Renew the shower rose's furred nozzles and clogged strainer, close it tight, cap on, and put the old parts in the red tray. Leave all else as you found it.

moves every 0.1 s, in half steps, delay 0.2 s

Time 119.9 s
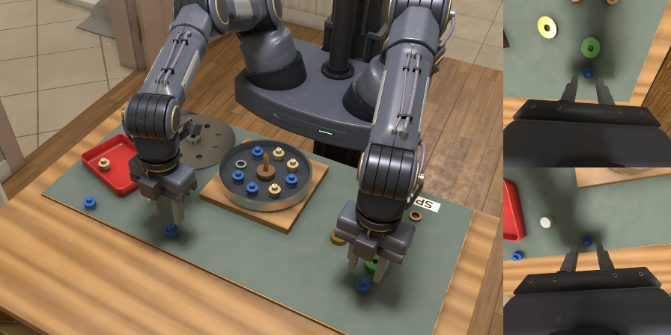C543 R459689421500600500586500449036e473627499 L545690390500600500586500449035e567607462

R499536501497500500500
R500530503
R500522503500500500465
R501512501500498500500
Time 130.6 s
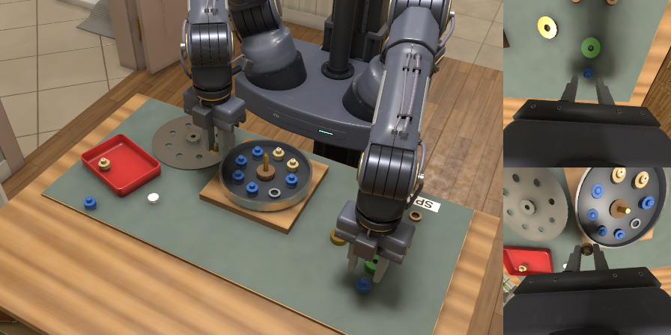C543 R472679457500600500580500440023e471594531 L545690390500600500586500449035e567607462

R401520545500510500500
R401522547500510500500
R402522546501512501500
R404520545501512501500
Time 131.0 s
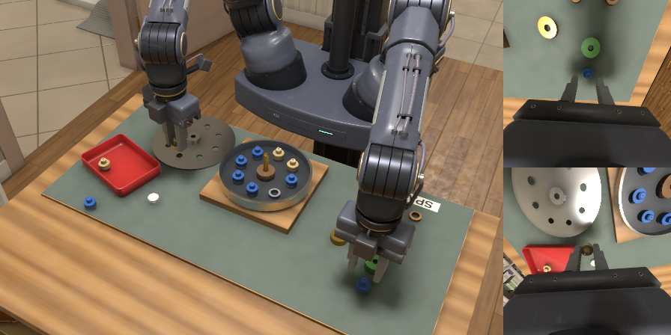C543 R454683465501600500576499435023e464594538 L545690390500600500586500449035e567607462

R411518540500510500500
R429514533499508501500
R452510522
R476504513
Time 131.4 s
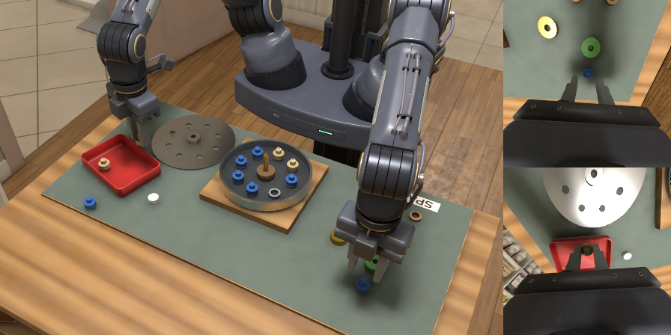C543 R435687474501600500570499429023e458596541 L545690390500600500586500449035e567607462

hold
R501498501500502500500
hold
hold
